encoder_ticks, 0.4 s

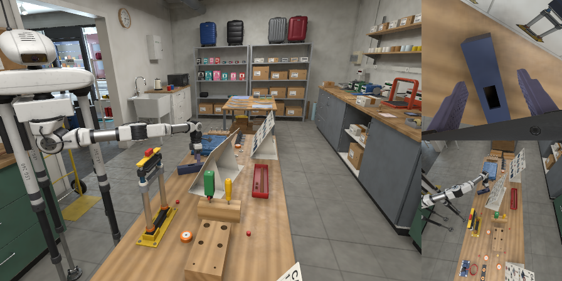R joints -70 90 -105 37 -79 82 32, 266 700 82, 2 -1 -100, 96 -27 2, 64. Torso joints 683. Base. Camera 1398 120 685, -80 48 -35, 53 85 -3
1251,3072,855,2474,1150,2979,2413,64,683,0,0,2048

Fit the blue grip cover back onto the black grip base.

1301,3075,845,2594,1139,2951,2481,64,683,0,0,2048
